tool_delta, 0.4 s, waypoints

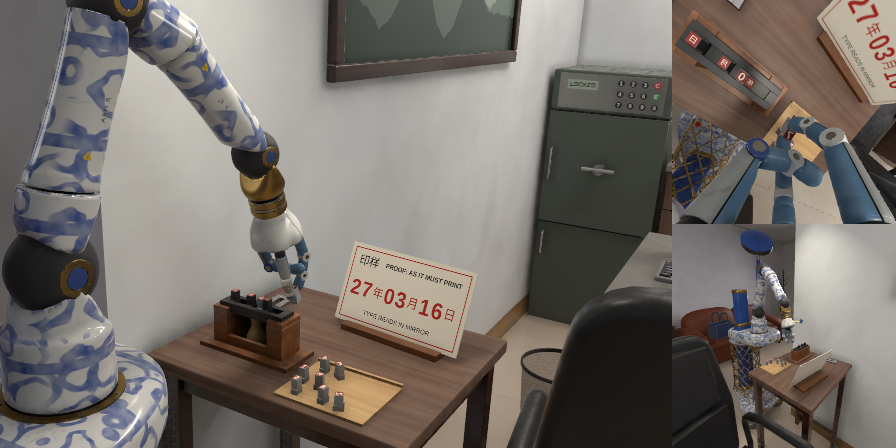R -66 452 1156, 21 95 22, 92 -11 -38, 24, tips 0 29 102, 14 8 150, -13 7 149. Base. Camera 608, 1 28 96, 100 -3 0

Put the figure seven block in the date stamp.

R527450513506481534485t500500500i497499499m503500499 B500500500
